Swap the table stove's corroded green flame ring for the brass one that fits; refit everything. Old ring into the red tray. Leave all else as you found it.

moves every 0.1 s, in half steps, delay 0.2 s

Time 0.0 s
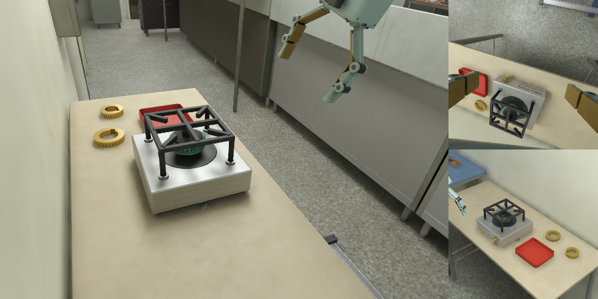C534 R553567429466594509545525414176e639394377

hold
B500497500
B500488500
B500476500
B500465500
B500455500
B500448499
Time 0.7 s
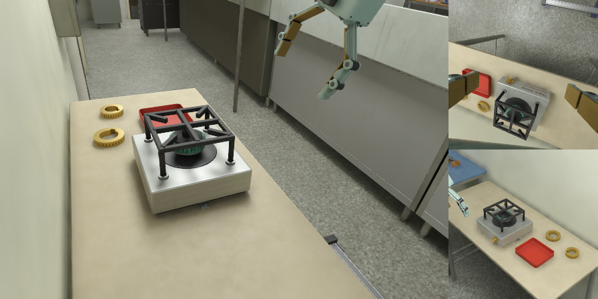C534 R550567436466593510545525414176e637394382

B500443499
B500440500
B500440500
B500443500
B500447500
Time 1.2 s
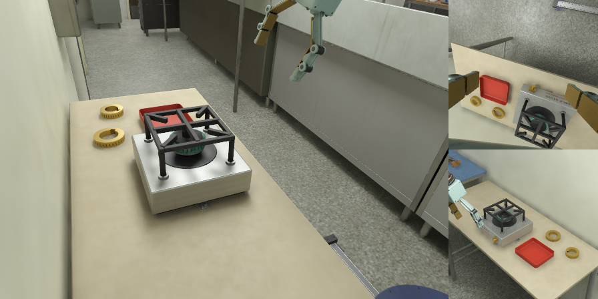C534 R537567467466594509545525414176e623394414

B500453500
B500462499
B500472499
B500484500
hold
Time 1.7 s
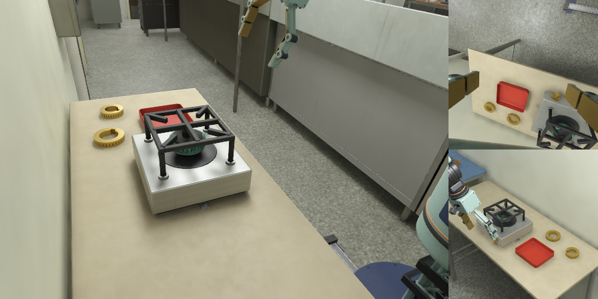C534 R528567488466594509545524414176e615394434

hold
hold
hold
hold
R499500496503494499500
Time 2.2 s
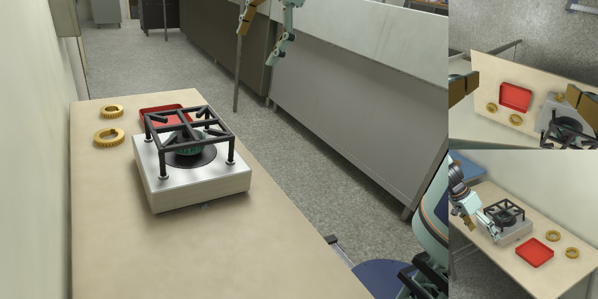C534 R527567489466594509545525414176e614394437

R497500491507488498493
R494500486511482497500
R493500483514476496486
R492500479516472497500
R491500476516470495495
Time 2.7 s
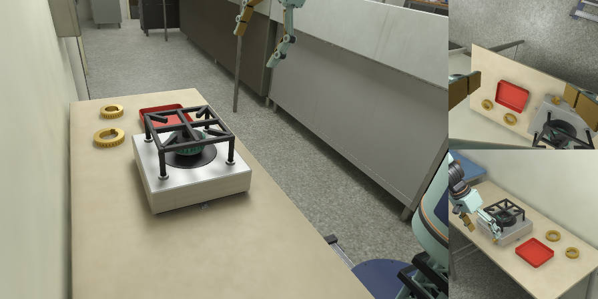C534 R526567487466594511554529421165e613394436

R493498475516468495500
R491498476516468497493
R491498474516468497500
R491500474516468497496
R491502474516468497500
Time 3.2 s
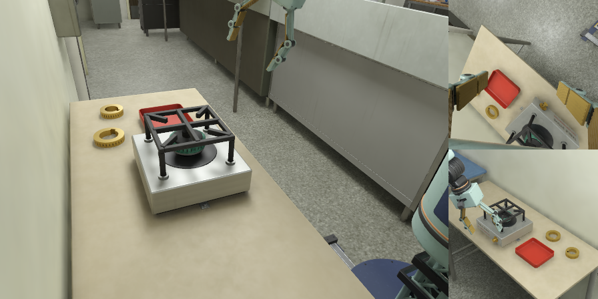C534 R524566480466593516577538449149e612393429

R491500476516468497492
R490500474516468497500
R490500474516468497494
R490498472513468498500
R488498471513468498495
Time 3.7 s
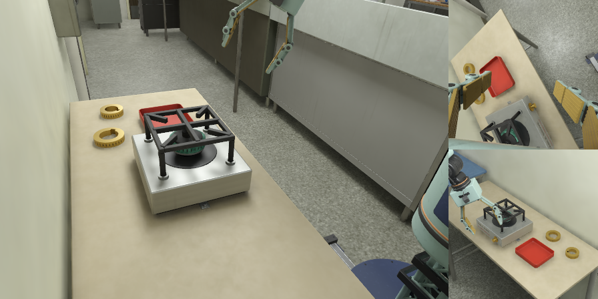C534 R522567473463591520590541482130e611392425

R490500472515468499500
R489500469515468499494
R488498467513468498500
R489498469513466498493
R488500467513466500500
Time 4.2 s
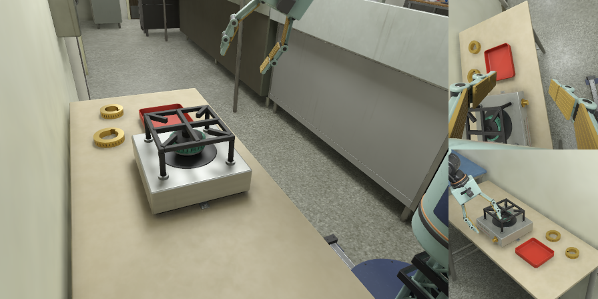C534 R519566466459589520591539513118e611392422

R486502464513466500493
R488500467513466500500
R489502467513468500494
R489502467512468502500
R488502465512466502494
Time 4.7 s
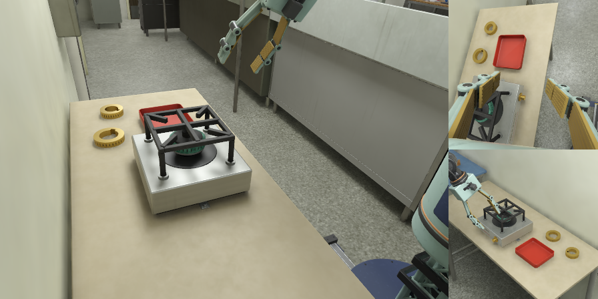C534 R516566457453586518580533549096e610391418

R488502465512464502500
R488502465510466501493
R487502462510466503500
R487502460510466503493
R487502460510466503500
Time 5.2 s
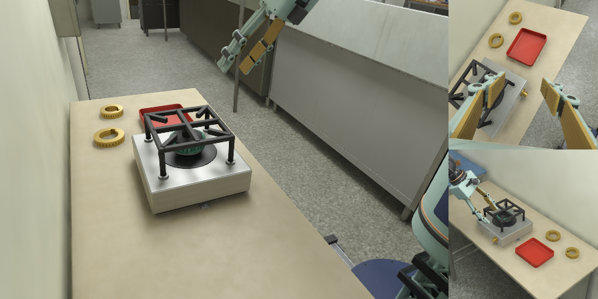C534 R512566448447584512559527576083e609391417

R487504462510464503494
R486506464510464503500
R488504465510464503493
R488504467509466505500
R489506469509466505494
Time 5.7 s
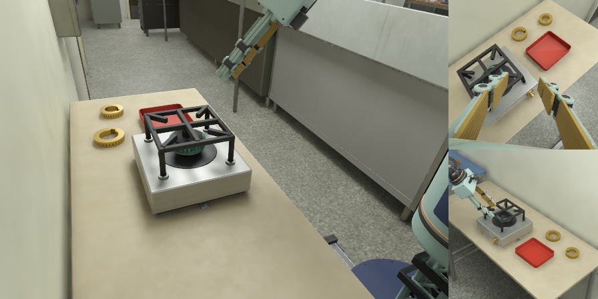C534 R509567438443582502530518594061e607392416

R489508469509464505500
R491506470509464505492
R492506472507464504500
R491508474507464504493
R490510478506464506500
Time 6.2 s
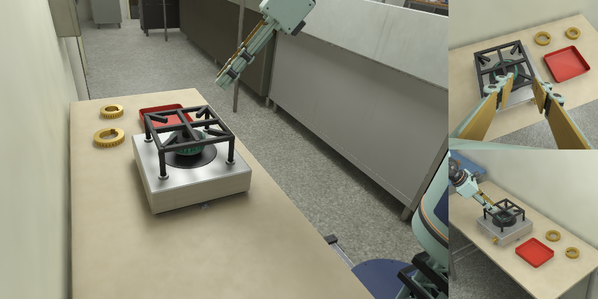C534 R506568430441580492500510600046e604394418

R493512477506466506494
R493510481506468506500
R495508484504470506500
R495510490503478503500
R494512494501488503500
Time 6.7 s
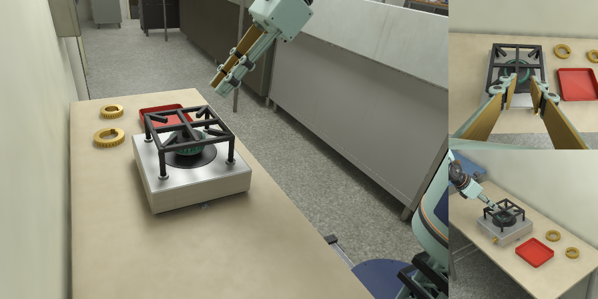C534 R504571423442578478465501594032e599397423

R496506494499494502500
R499502497499498502497
R500500500500500500500
R500500500
hold
